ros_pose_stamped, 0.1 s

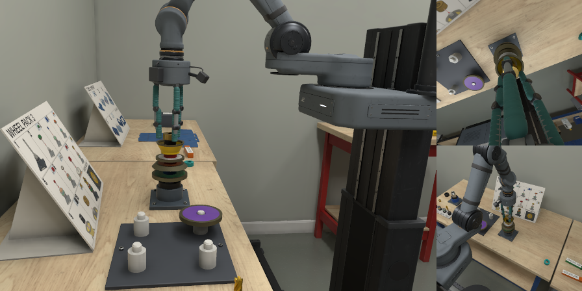R 514 -69 198, 0 0 -100, 34 -94 1, 47. Base. Camera 535 909 403, -15 -96 -23, -99 15 4
pose: {position: {x: 0.5141, y: -0.0687, z: 0.1981}, orientation: {x: 0.985, y: 0.172, z: 0.002, w: 0.003}}
gripper: {position: 0.0475}
base: {forward: 0.0000, left: 0.0000, turn_left: 0.000}

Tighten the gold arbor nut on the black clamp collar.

pose: {position: {x: 0.5141, y: -0.0689, z: 0.1980}, orientation: {x: 0.923, y: 0.385, z: 0.001, w: 0.001}}
base: {forward: 0.0000, left: -0.0001, turn_left: 0.000}
